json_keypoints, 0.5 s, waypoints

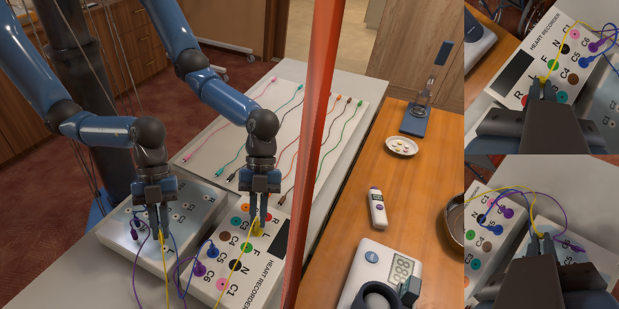R 649 -113 91, 50 -29 -82, -51 -86 0, 12. L 760 79 81, 41 -41 -82, -71 -71 0, 12. Base. Camera 1070 -243 677, -59 47 -66, 64 77 -1
{"right": {"points": [589.7, -78.1, 188.9, 657.2, -99.7, 90.9, 641.2, -126.9, 91.0]}, "left": {"points": [710.6, 127.7, 178.7, 748.5, 67.7, 80.7, 770.8, 90.0, 80.8]}, "base": [0.0, 0.0, 0.000]}

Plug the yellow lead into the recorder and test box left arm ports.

{"right": {"points": [590.2, -77.9, 169.4, 654.8, -104.6, 71.4, 644.6, -121.8, 71.4]}, "left": {"points": [710.9, 127.7, 177.0, 752.6, 72.1, 78.7, 766.7, 86.2, 78.8]}}
